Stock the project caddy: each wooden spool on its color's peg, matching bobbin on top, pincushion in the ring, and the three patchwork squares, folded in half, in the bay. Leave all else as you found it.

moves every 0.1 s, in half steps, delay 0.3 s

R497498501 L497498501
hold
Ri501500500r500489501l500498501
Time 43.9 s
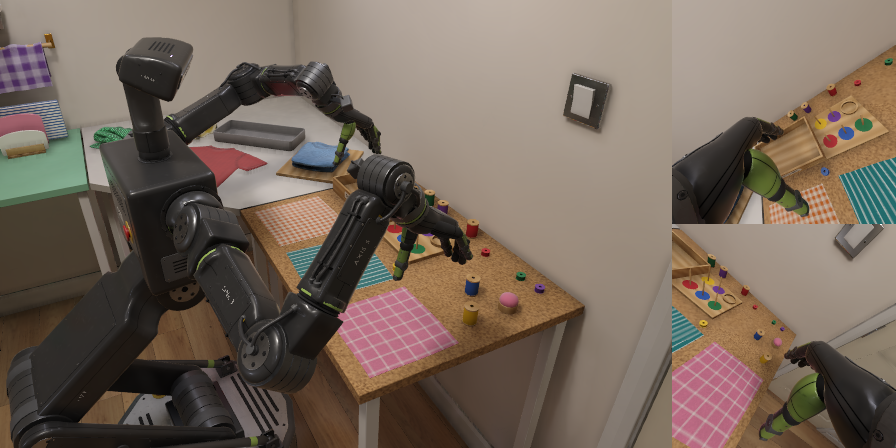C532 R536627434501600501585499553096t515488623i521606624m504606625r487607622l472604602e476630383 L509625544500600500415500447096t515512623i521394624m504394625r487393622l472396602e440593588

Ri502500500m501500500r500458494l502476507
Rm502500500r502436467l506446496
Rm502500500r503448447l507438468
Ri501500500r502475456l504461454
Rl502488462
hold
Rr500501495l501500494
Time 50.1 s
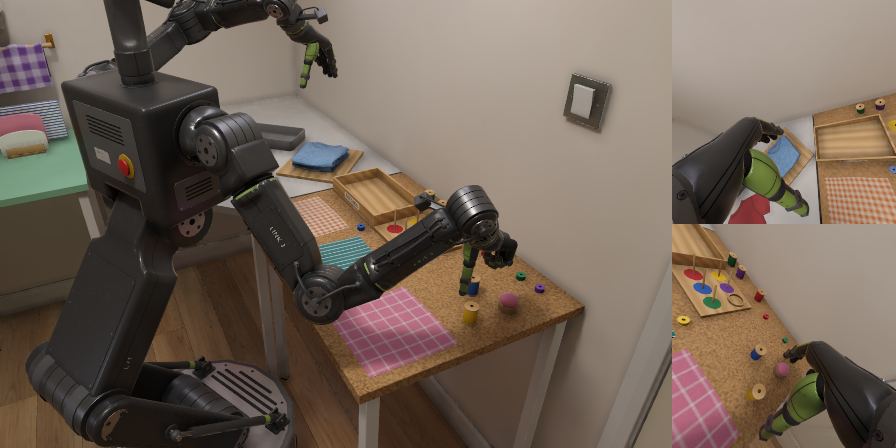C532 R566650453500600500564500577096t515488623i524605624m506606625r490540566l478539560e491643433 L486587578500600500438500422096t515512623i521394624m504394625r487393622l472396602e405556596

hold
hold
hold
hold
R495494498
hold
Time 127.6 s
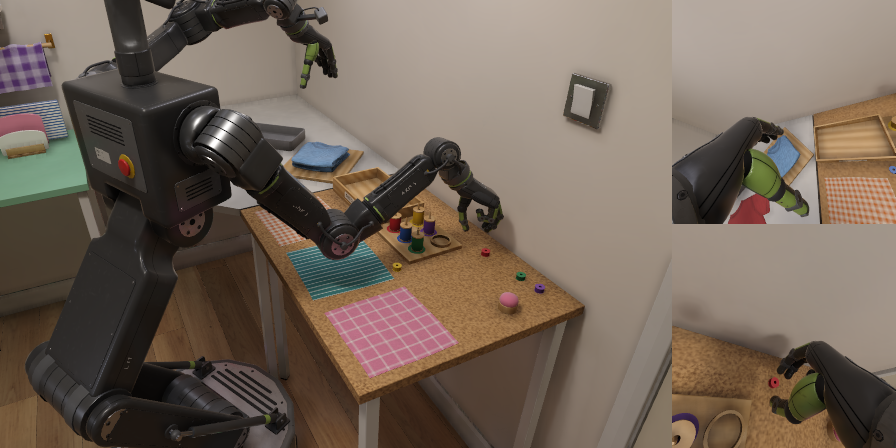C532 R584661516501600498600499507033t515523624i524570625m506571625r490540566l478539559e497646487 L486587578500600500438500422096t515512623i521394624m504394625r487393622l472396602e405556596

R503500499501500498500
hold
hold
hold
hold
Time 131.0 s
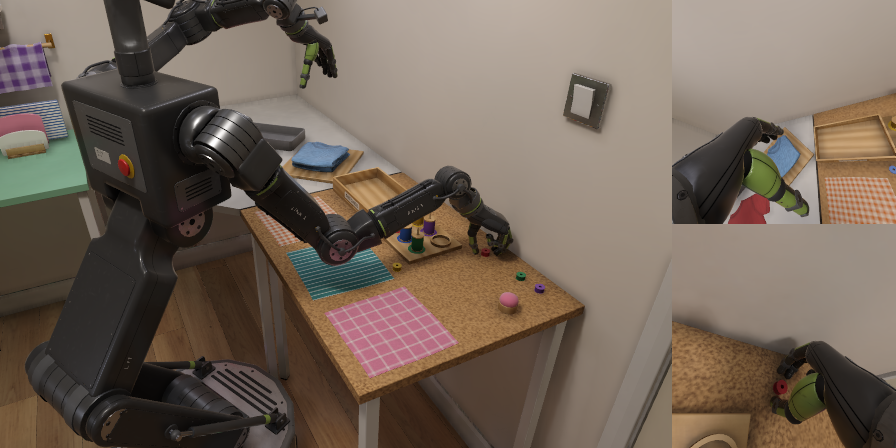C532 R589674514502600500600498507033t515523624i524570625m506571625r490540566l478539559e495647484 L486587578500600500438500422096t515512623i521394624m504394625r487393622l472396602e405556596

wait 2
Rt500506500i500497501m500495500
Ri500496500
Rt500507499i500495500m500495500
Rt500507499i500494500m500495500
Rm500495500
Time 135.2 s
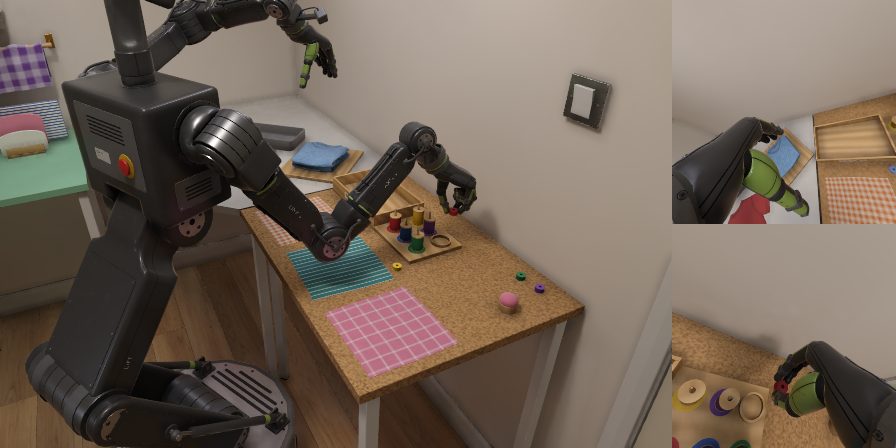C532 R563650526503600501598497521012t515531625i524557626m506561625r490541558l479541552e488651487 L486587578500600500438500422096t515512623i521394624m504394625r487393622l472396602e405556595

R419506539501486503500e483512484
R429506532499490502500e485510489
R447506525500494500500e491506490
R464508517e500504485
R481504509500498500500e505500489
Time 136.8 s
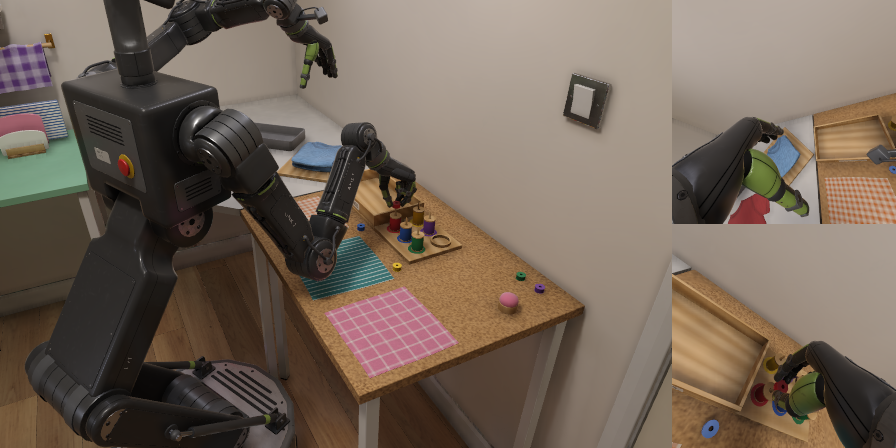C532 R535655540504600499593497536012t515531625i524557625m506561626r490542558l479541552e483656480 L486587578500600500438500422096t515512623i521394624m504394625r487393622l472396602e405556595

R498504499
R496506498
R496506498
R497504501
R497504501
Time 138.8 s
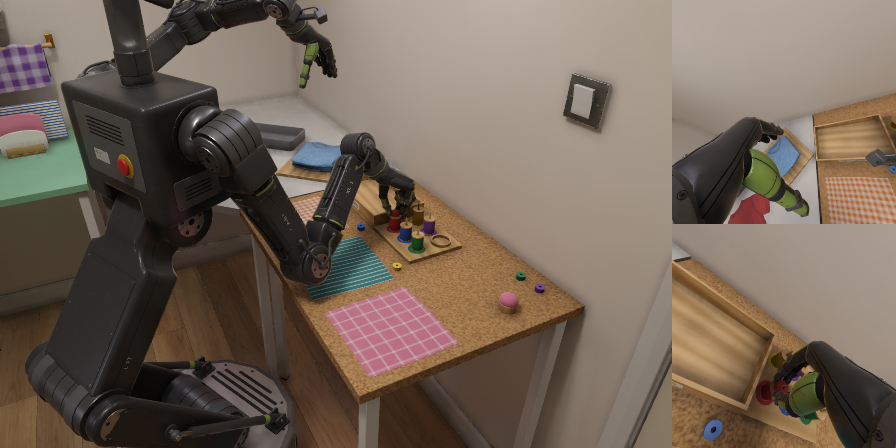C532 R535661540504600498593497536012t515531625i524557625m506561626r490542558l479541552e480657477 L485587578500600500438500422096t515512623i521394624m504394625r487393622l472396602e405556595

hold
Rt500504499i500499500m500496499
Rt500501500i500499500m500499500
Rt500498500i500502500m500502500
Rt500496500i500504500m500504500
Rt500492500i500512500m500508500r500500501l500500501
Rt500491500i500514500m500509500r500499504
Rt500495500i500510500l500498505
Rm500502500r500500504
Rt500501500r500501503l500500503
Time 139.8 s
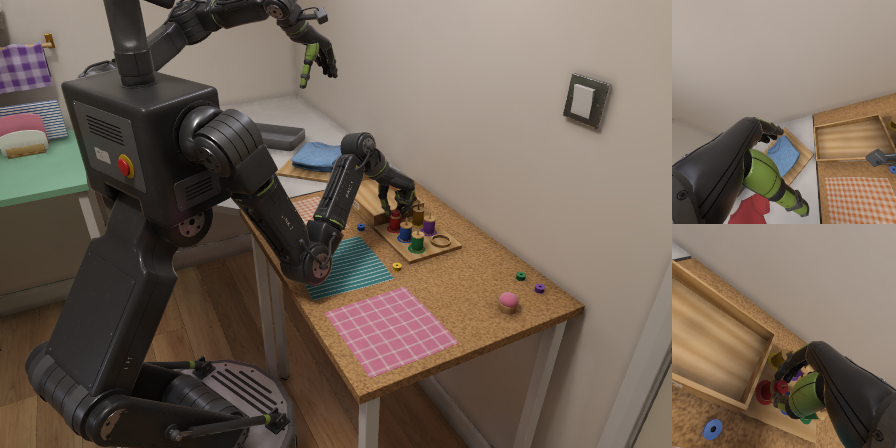C532 R535661540504600498593497536025t515525625i524564626m506567626r490542558l478541553e480657477 L486587578500600500438500422096t515512623i521394624m504394625r487393622l472396602e405556595

Rr500500502l501500502
Rr500500502
Rl501499502
Rr500500502
Rr500499501
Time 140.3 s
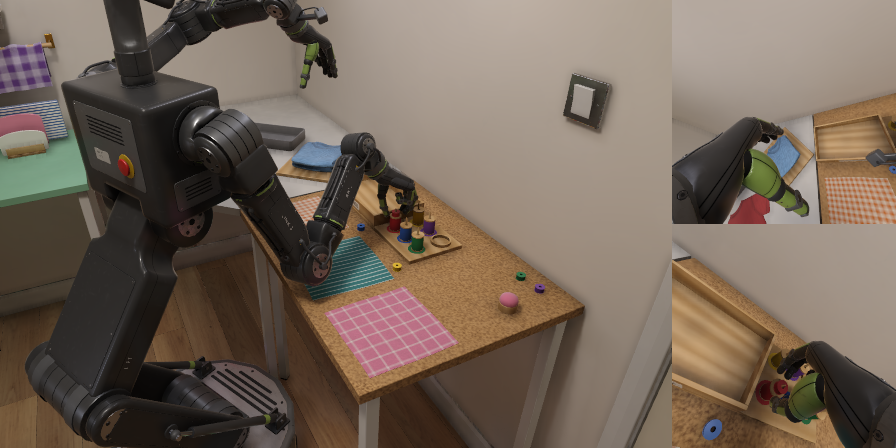C532 R535661540504600498593497536033t515523625i524571626m506571626r490541565l479539559e480657477 L486587578500600500438500422096t515512623i521394624m504394625r487393622l472396602e405556595

Rr500499501l500500501
hold
R497494501
R497486501
R496476500
R498466499
R498464499
R498468499
R498478499
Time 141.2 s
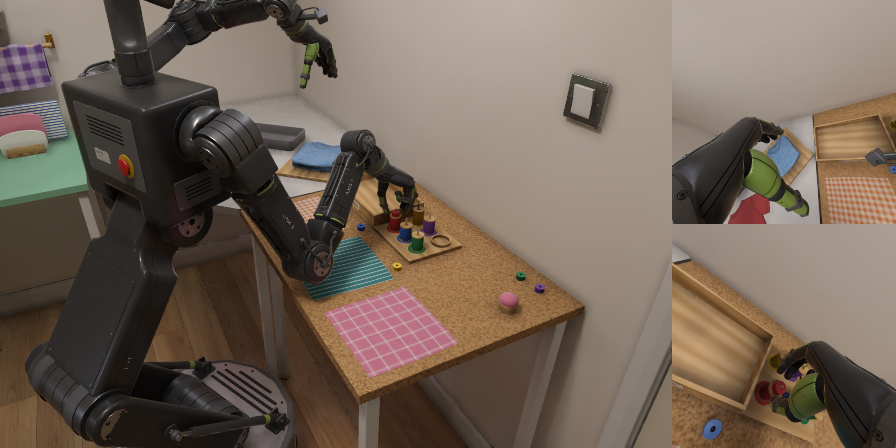C532 R534658540504600498593497536033t515523625i524571626m506571626r490540566l479539560e482656479 L486587578500600500438500422096t515512623i521394624m504394625r487393622l472396602e405556595

R498488499
hold
hold
R507496490501504498500
R520496480501508498500
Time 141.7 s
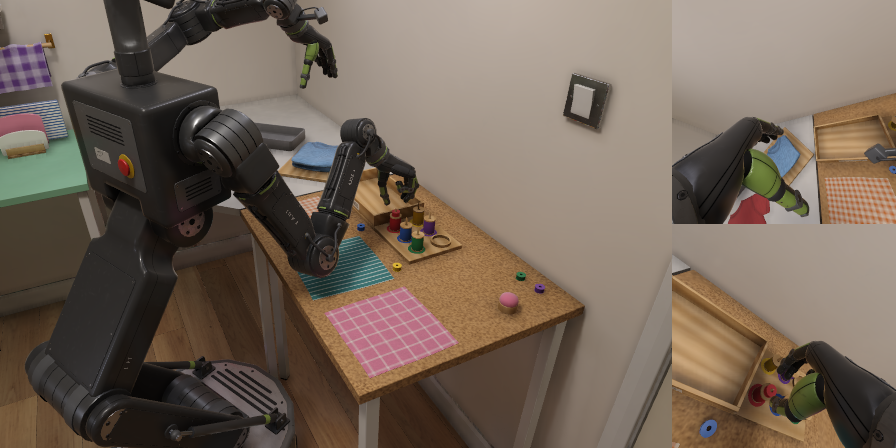C532 R535652540504600498593497536033t515523625i524571626m506571626r490540566l479539560e484655481 L486587578500600500438500422096t515512623i521394624m504394625r487393622l472396602e405556595

R534496469502512501500
R542494460502516501500
R553492449502520501500
R560492444500524500500
R564492441501524498500
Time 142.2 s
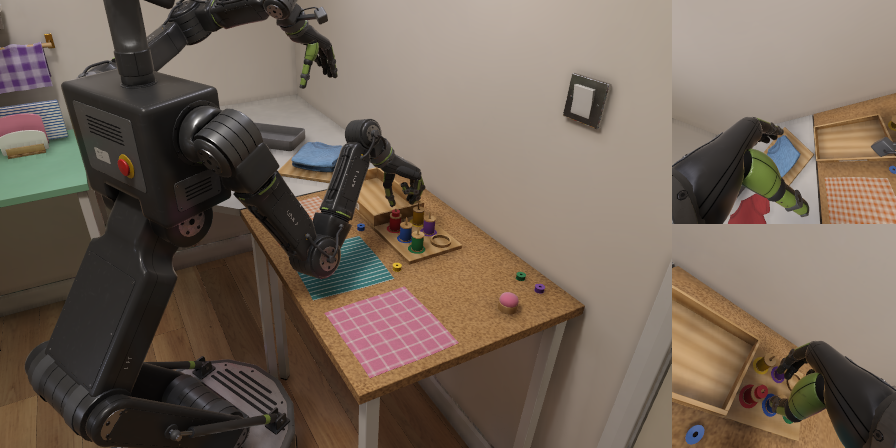C532 R540652535504600499596497529033t515523625i524571626m506571626r490540566l479539560e486654479 L486587578500600500438500422096t515512623i521394624m504394625r487393622l472396602e405556595

R564492441503524499500
R564494441503524499500
R565498442503524499500
R565502442501522498500
R565504443501522498500
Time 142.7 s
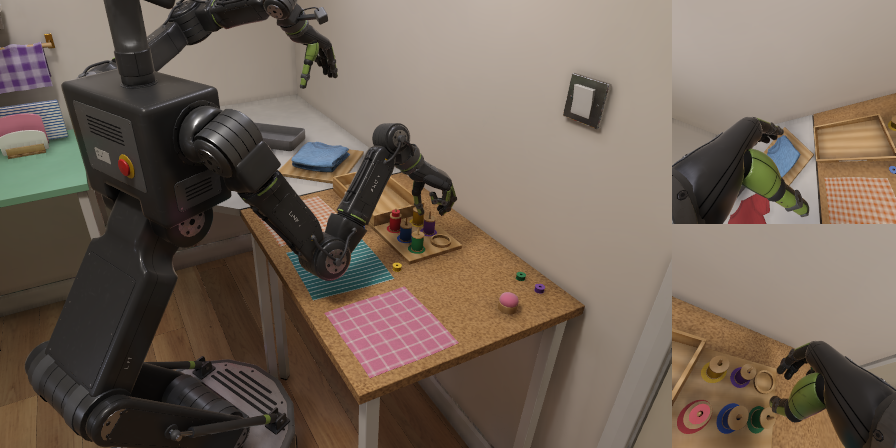C532 R558651520503600500600497508033t515523625i524571626m506571626r490540566l479539560e492651475 L486587578500600500438500422096t515512623i521394624m504394625r487393622l472396602e405556595

R565508443503522499500
R565510443503520499500e527482484
R566508444501520498500e529478484
R566508444501520498500e528476491
R564510445501520498500e527476492
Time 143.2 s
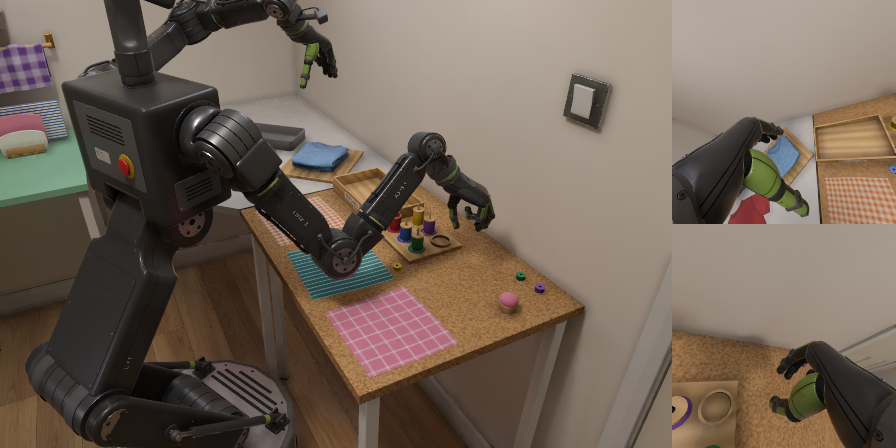C532 R577653504503600502599497487033t515523625i524571626m506571626r490540566l479539560e498647471 L486587578500600500438500422096t515512623i521394624m504394625r487393622l472396602e405556596

R564512445501520498500
R563516447501516498500
R562520449501512498500
R555522455501508498500
R548520462499506497500
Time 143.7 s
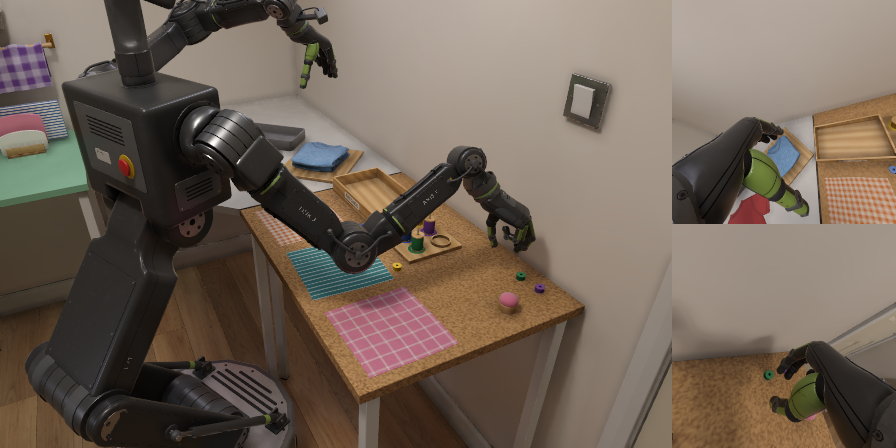C532 R595657489503600502595498469033t515523625i524571626m506571626r490540566l479539560e506640469 L486587578500600500438500422096t515512623i521394624m504394625r487393622l472396602e405556596

R534516473499504497500
R523510482
R510504491
R502498496
hold
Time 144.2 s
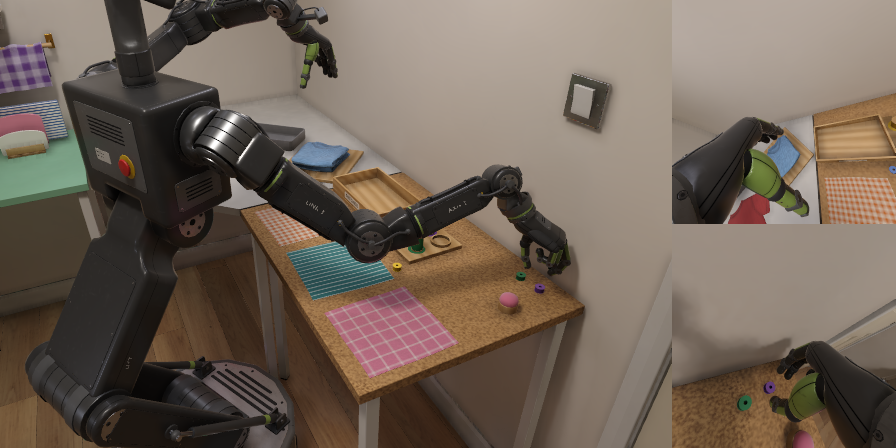C532 R609663479503600502593498463033t515523625i524571626m506571626r490540566l479539560e512634468 L486587578500600500438500422096t515512623i521394624m504394625r487393622l472396602e405556596

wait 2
R497498501500502500500m500501500
R497502501
R497506503
R497508501
R496508500
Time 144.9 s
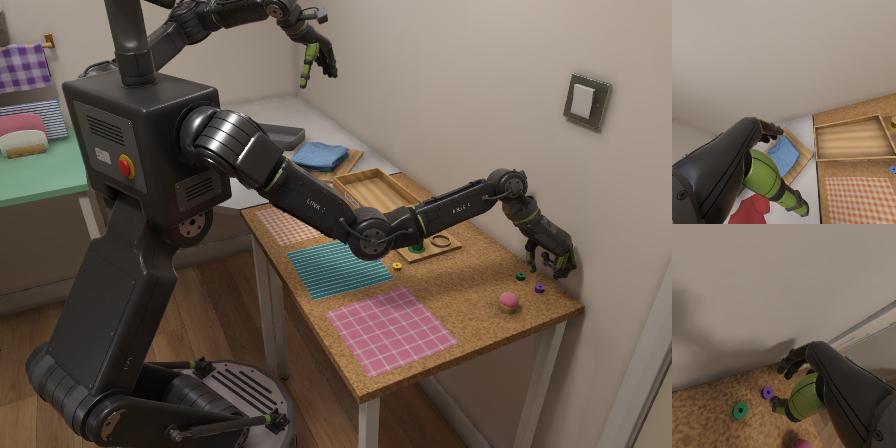C532 R610663478504600502592497462033t515523625i524571626m506571626r490540566l479539560e512633468 L486587578500600500438500422096t515512623i521394624m504394625r487393622l472396602e405556596

R496508498
R498508499
R498508499
R496508500
R496508500
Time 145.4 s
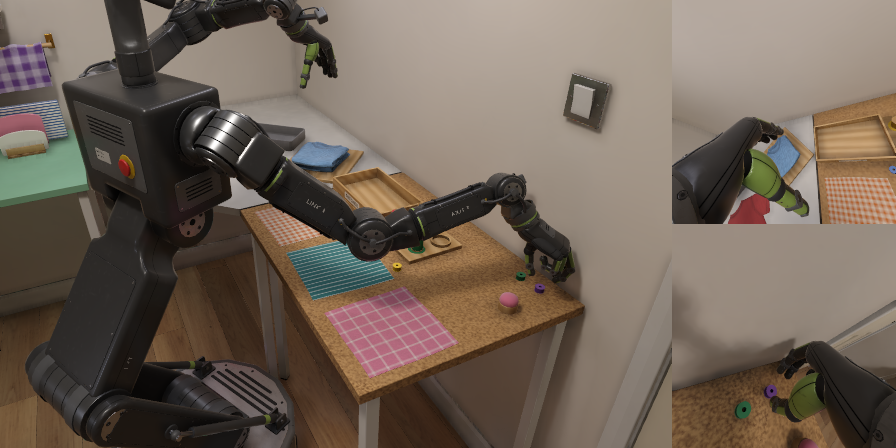C532 R610666478504600502592497462034t515523625i524571626m506572626r490540566l479539560e512634468 L486587578500600500438500422096t515512623i521394624m504394625r487393622l472396602e405556596

R497508501
R498508499
R498508499
R496508500
R496508500
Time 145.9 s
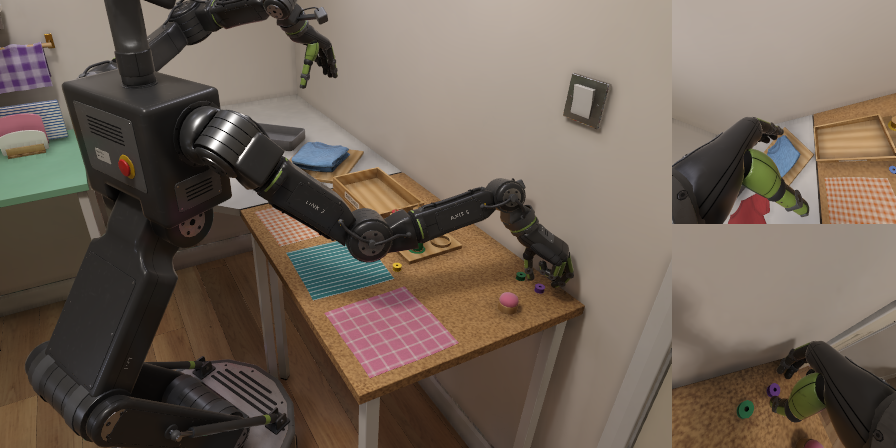C532 R610670479504600502592497462034t515523625i524571626m506572626r490540566l479539560e511635468 L486587578500600500438500422096t515512623i521394624m504394625r487393622l472396602e405556596

R498506499
R498504499
R497502501
R496502500
R496502498
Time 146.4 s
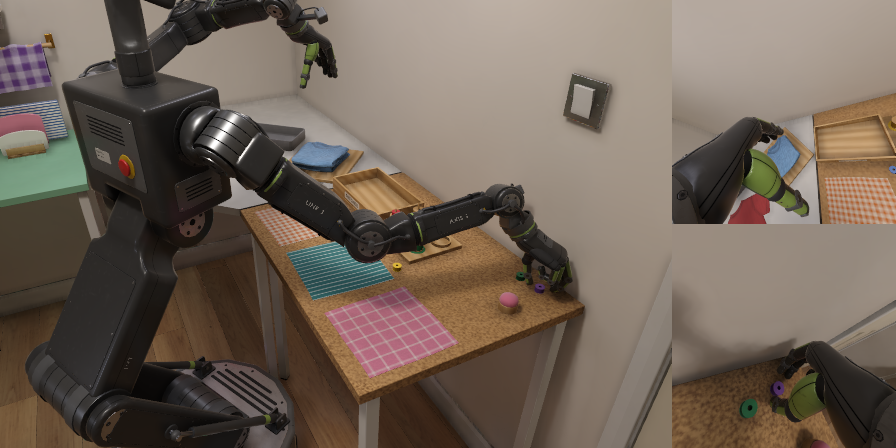C532 R610673479504600502592497462034t515523625i524571626m506572626r490540566l479539560e511635468 L486587578500600500438500422096t515512623i521394624m504394625r487393622l472396602e405556596

hold
R498500499
hold
hold
Rt500505500i500495500m500495500
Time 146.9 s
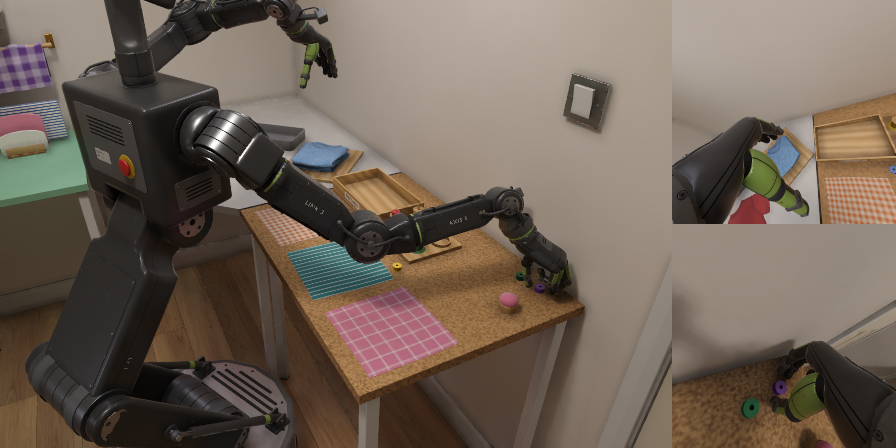C532 R610674479504600502592497462034t515523625i524571626m506572626r490540566l479539560e511635469 L486587578500600500438500422096t515512623i521394624m504394625r487393622l472396602e405556596

Rt500506500i500494500m500494500
Rt500506500i500494500m500494500
Rt500506499i500494499m500494499
Rt500505500i500494500m500494500
Rt500505500i500494500m500494500
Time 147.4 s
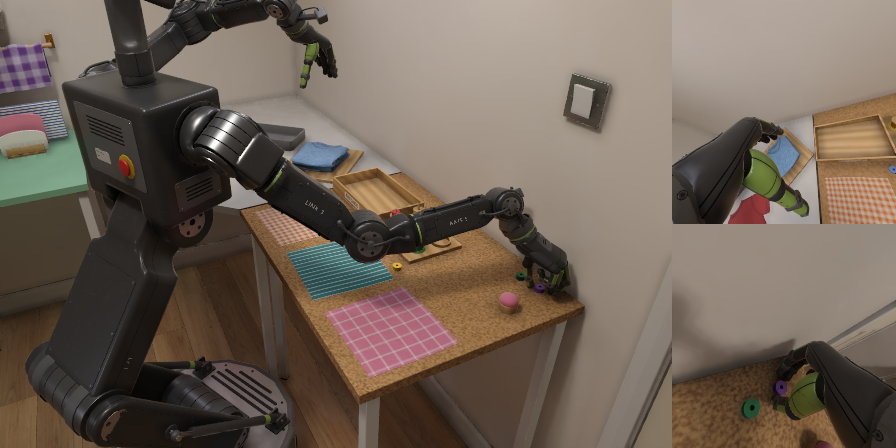C532 R610674479504600502592497462023t515528625i524566626m506566626r490540566l479539560e511635469 L486587578500600500438500422096t515512623i521394624m504394625r487393622l472396602e405556596

Rt500499500i500495500m500499500
Ri500494500
Rt500505499i500498500m500497499
Rt501511498i499498499m500494498r500500498l500501498
Rt501509499i499500499m500496499r500500497l501500497
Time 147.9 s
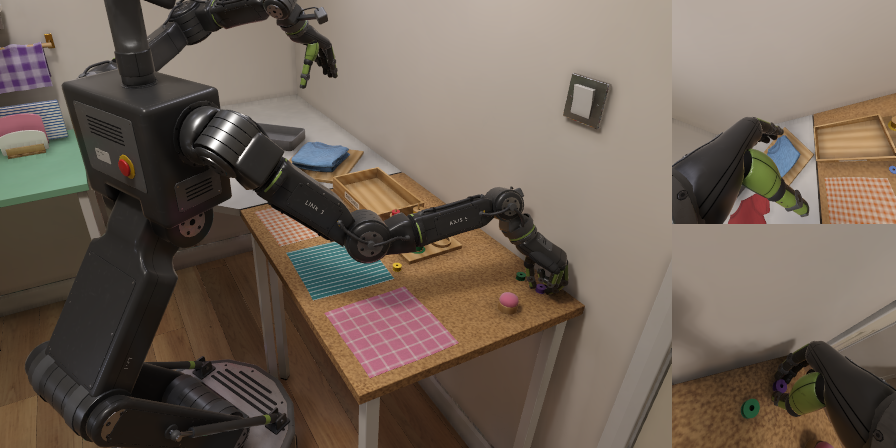C532 R610674479504600502592497462016t515529625i524558626m506562626r490540566l479539560e511635469 L486587578500600500438500422096t515512623i521394624m504394625r487393622l472396602e405556596

Rt501508498i499499499
Ri499497499m500496498r500500497l500500497
Rm500495498
Rr500501498l500501498
Rt500507498r500501498
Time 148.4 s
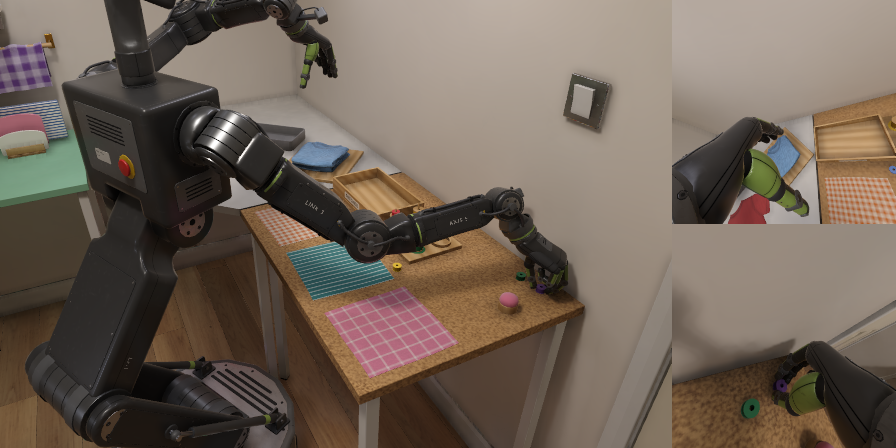C532 R610674479504600502592497462014t515532625i524559626m506561626r490540563l479539557e511635469 L486587578500600500438500422096t515512623i521394624m504394625r487393622l472396602e405556596

Ri500497499l500501499
Rl500501499
Rr500501499
Rt500508498
hold
Rr500500499l500500499
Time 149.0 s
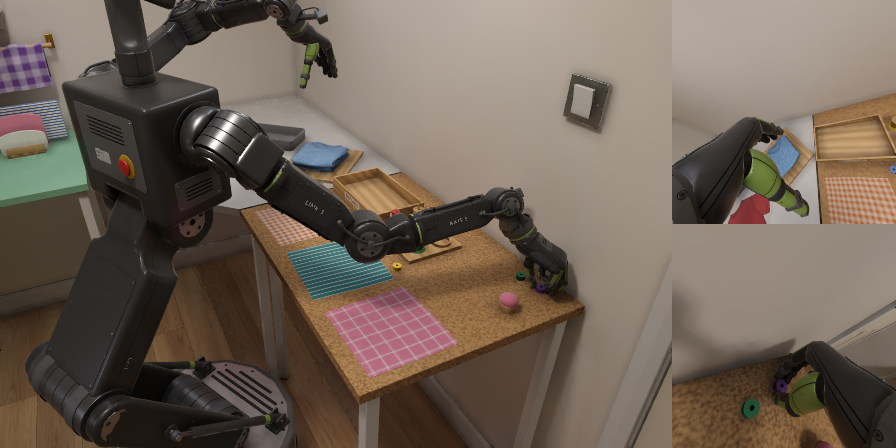C532 R610674479504600502592497462013t515531625i524559626m506561626r490541560l478541554e511635469 L486587578500600500438500422096t515512623i521394624m504394625r487393622l472396602e405556596

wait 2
R496482498
R492466499i499497499m500494498
R488454503500498500500t500509498r499501499
R481448509500496500500
R467450525500490500500
R453456542499486502500
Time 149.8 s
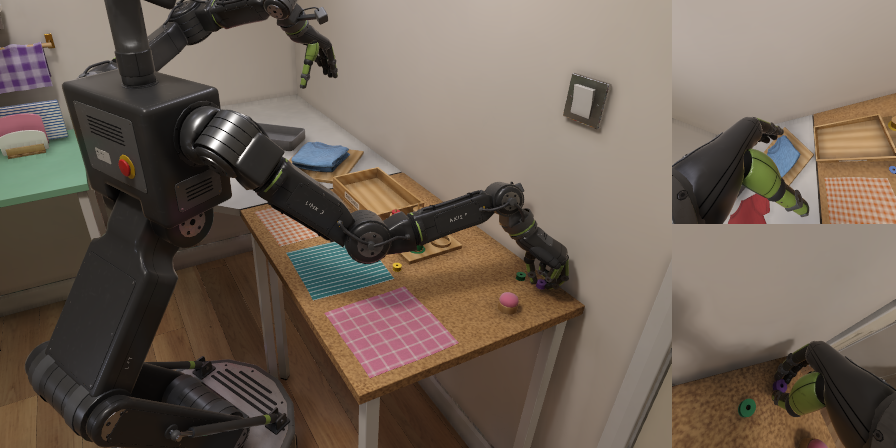C532 R609669479504600502593497463013t515531625i524559625m507561626r490542558l478541553e511635468 L486587578500600500438500422096t515512623i521394624m504394625r487393622l472396602e405556596

R443464554497482501500
R438470560497480501500
R435474563497478501500
R435474563499478502500
R437474564499480502500
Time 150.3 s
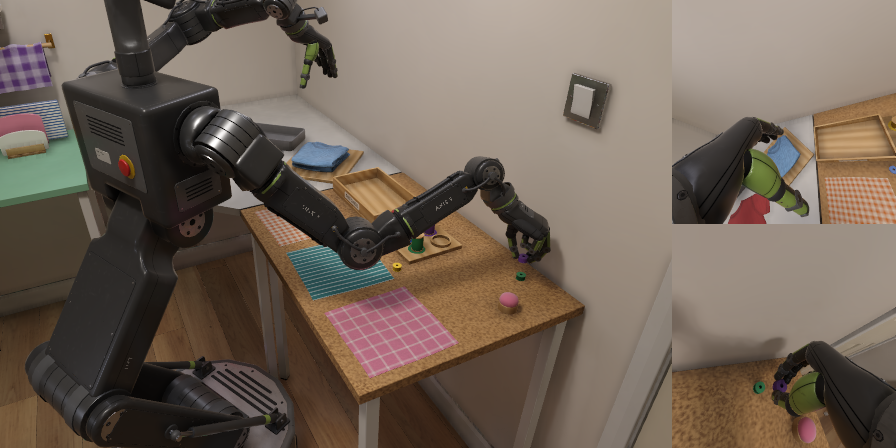C532 R597658490504600501597497475013t515532625i524559625m507561626r489543558l478541553e506641469 L486587578500600500438500422096t515512623i521394624m504394625r487393622l472396602e405556596

R437476564497480501500
R436482566499478502500e486512511
R438486566499476502500
R439492569499476502500
R440498570500476500500
